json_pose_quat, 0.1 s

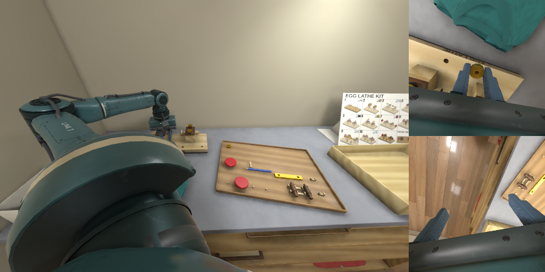R 480 -96 334, 0 0 -100, 0 100 0, 110. L 212 625 105, 0 0 -100, -92 39 0, 24. Base. Head 57 34. Camera 77 74 497, 45 69 -56, 84 -54 0
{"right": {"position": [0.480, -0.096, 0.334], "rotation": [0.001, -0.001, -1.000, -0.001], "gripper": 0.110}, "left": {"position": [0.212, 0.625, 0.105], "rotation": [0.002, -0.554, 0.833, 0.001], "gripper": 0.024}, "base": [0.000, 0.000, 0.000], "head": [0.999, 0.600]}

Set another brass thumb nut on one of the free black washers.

{"right": {"position": [0.479, -0.095, 0.334], "rotation": [0.000, 0.000, -1.000, 0.000]}, "left": {"rotation": [0.002, -0.553, 0.833, 0.000], "gripper": 0.000}, "base": [-0.015, 0.006, 0.039]}
